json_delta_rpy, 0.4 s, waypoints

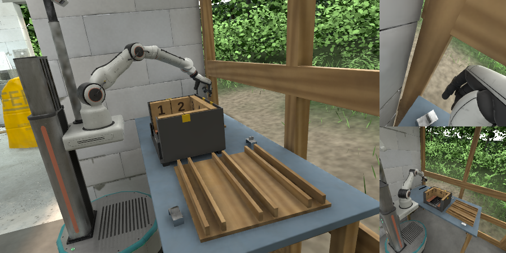R 807 398 103, -1 16 -99, 100 5 0, 52, tips 21 17 177, 22 120 178, 9 62 106, -14 57 94, -30 55 85. Base. Camera 270 -1323 475, 21 92 -32, 96 -26 -11

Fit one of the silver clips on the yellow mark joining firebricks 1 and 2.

{"arm": {"position": {"x": 6.8, "y": 10.9, "z": -16.3}, "rotation": {"roll": 0.3, "pitch": -0.7, "yaw": -3.8}, "grip": 0.22, "thumb": {"thumb_x": 0.0, "thumb_y": 15.0, "thumb_z": 0.0}, "index": {"index_x": 0.0, "index_y": -19.8, "index_z": 0.0}, "middle": {"middle_x": -0.2, "middle_y": -0.3, "middle_z": 0.4}, "ring": {"ring_x": -0.1, "ring_y": 0.1, "ring_z": 0.1}, "little": {"little_x": 0.3, "little_y": -0.1, "little_z": -0.6}}}
